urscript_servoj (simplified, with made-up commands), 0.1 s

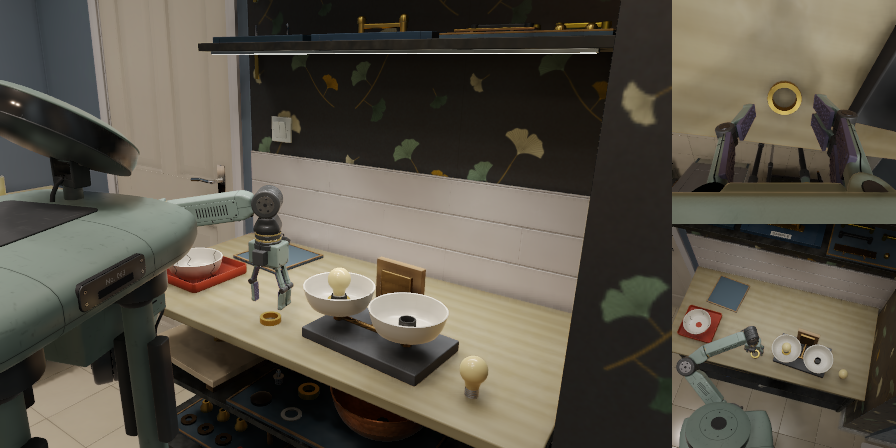R joints -42 108 71 114 65 99 -65, 611 -132 905, 0 0 -100, -20 -98 0, 72. Torso joints 537. Base. Camera -504 -594 1455, 93 24 -29, 26 -97 1
servoj([-0.7395, 1.8862, 1.2342, 1.9896, 1.1425, 1.7354, -1.1405])
rq_move(101)
set_torso([0.537])
set_base([0.000, 0.000, 0.0000])

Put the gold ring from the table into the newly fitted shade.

servoj([-0.7494, 1.8819, 1.2922, 2.0269, 1.1691, 1.6739, -1.2962])
